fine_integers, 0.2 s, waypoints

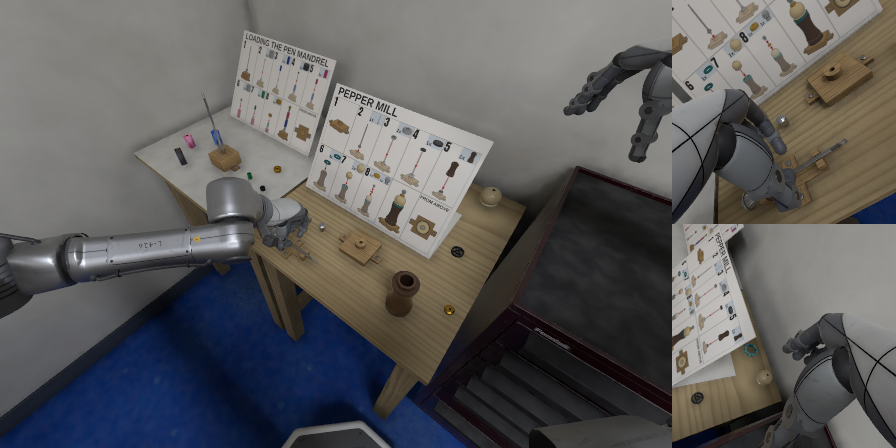R 477 -440 383, 0 0 -100, 100 0 0, 104, tips 9 -10 133, 25 112 135, 7 113 135, -11 113 131. L 576 44 51, 0 0 -100, -70 71 0, 9, tips 17 -33 123, 18 -68 124, 7 -47 80, -11 -43 72. Base. Camera 132 -10 624, 64 -7 -76, -11 -99 0
47737,-43998,38300,-22196,-22194,2,10370,876,-996,13308,2490,11224,13492,654,11267,13535,-1139,11307,13135,57568,4421,5135,-11861,29063,27,884,1667,-3256,12260,1799,-6839,12398,668,-4682,7999,-1098,-4320,7156,0,0,0

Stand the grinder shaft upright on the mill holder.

47745,-43989,38299,-22202,-22208,5,10370,877,-993,13308,2491,11222,13493,655,11266,13535,-1140,11305,13136,57682,4532,3553,-11859,29063,29,920,1645,-3204,12235,1761,-6857,12400,660,-4673,7999,-1098,-4397,7107,-8,-9,1
